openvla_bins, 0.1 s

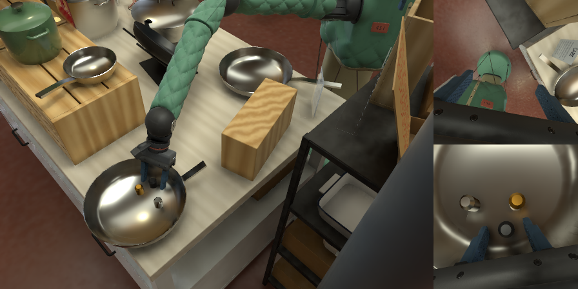R -200 117 1110, -18 87 45, -90 -33 27, 60. L 634 -431 1090, 1 64 77, -100 -1 2, 110. Camera 950, -1 -64 -77

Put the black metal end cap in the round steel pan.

127 122 121 128 128 128 138 128 128 128 128 128 128 255
